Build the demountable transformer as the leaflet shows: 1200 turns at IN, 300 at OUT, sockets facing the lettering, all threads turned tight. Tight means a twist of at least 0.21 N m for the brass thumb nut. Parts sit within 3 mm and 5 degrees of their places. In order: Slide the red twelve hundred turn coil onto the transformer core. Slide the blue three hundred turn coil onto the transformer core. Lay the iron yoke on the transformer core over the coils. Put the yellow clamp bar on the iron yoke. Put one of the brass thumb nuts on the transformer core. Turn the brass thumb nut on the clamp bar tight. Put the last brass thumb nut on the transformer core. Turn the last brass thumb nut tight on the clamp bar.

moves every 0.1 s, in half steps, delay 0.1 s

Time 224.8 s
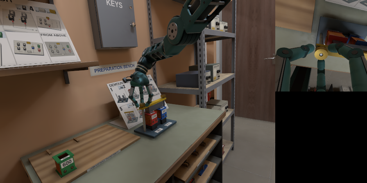C512 R500556437500600500589500545035t500474652i523513653m477513653e540483386

R500500500500504500500
R500500500500506500500t500505500i495497500m505497500
R500500500500508500500t500506500i495497500m501500500
R500500500500516500500t500501500i497498500
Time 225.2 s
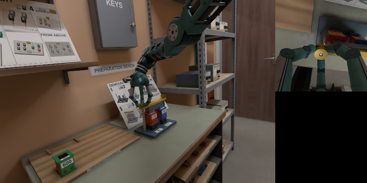C512 R500556437500600500591500542027t500478653i518511653m481511653e541484385

R500500500500548500500t500510495i488493493m513492493
R500502498500580500500t500517491i479488486m523487486
R500502496500600500500t500520490i476486484m526485484
R500500496500612500500t500520489i474485482m529483481
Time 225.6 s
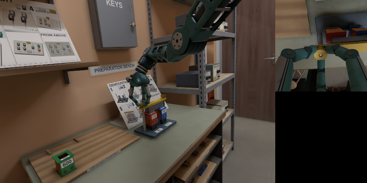C512 R500556437500600500599500511023t500481652i516509652m481511652e543493378

R498498498502618500500t500524487i473485481m529483480
R496498500502620500500t500526486i472484480m529483480
R494498501502594500500m528484480
R494498503502550500500
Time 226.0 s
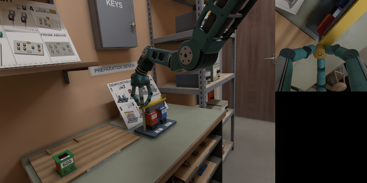C512 R501556436500600499577499436021t500478653i515509651m484509651e544504367

hold
Ri469482478m527484481
hold
R502498502500500500500t500512494i483490491m515491492
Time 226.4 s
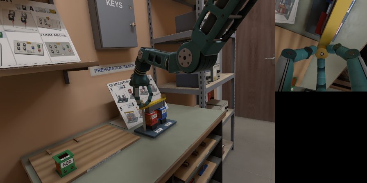C512 R500556436500600500562500422021t500481652i518510652m485509651e542505365

R502498502500498500500t500501500i499500500m501500500
R502500502500496500500t500499500i501500500m499500500
R502500502502492500500t500498500i501500500m499501500
R502502500500466500500t500498499i501501499m499501499
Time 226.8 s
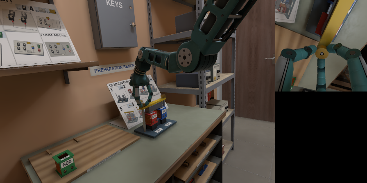C512 R500556437500600500565500424026t500480652i520511653m483510652e542504366

R502502500498426500500t500498499i502501499m499501499
R502500502500398500500t500498500i502501500
R502500502500386502500
R498498500500408502500
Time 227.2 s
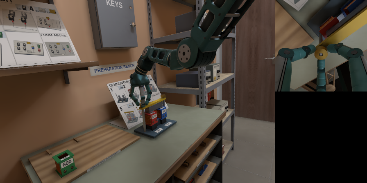C512 R500556437501600500595499469030t500477652i521512652m481511651e544502370

R498498500500454502500
hold
hold
Rt500502500i497498500m498501501
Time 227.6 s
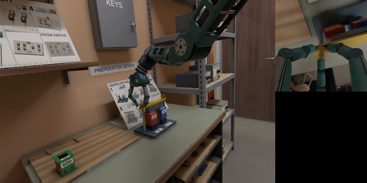C512 R500556437500600501600500499031t500476652i522513653m480511652e543496376

R500500500498504500500t500504500i495497500
hold
R500500500500504500500t500504500i495497499
R500500500500506500500t500501500i498499499m501499500
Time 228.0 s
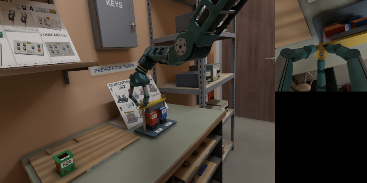C512 R500556437500600500600500497028t500479652i518511653m479512652e543496376

R500500498500506500500t500510495i487492493m513493494
R500500498500506500500t500519490i476486485m524486486
R502500498500510500500t500525486i469482478m529483481
R502500500500534500500t500521489i472484481m524486485
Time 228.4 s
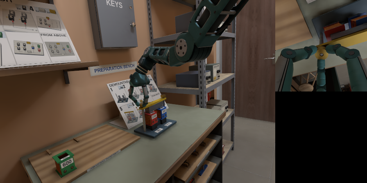C512 R500556437500600500600500493023t500481651i517510652m482510651e544497375

R502498500500560500500t500522488i471483480m525486484
R502498498500574500500t500523487i470482479m526485483
R500500496500578500500i472483479m528484481
R499500494500580500500i473484480
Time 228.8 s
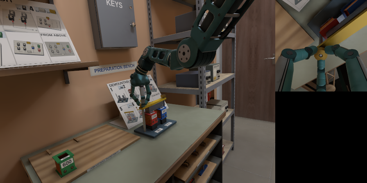C512 R500556438500600500589500454021t500482651i514508651m481511652e544501370

R497500492500576500500
R495498493502550500500
R494500499502522500500i474485481
Ri472483480m526484482
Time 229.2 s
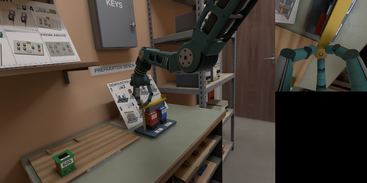C512 R500556437500600500563500422022t500481651i516509652m483510651e543505365

hold
Rt500517491i477486486m520488488
Rt500506497i492495496m507496496
Rt500499500i501500500m499500500
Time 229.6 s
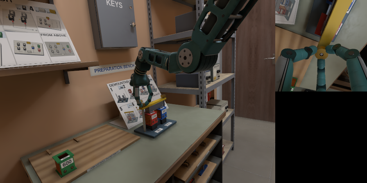C512 R500556437500600500562500422022t500481651i517510652m483510651e542505365

Rt500499500
Rt500498500i501500500m499501500
R502500500t500498500i501500500m498501500
Rt500494500i505503500m495503500
Rt500492501i507504500m494504501
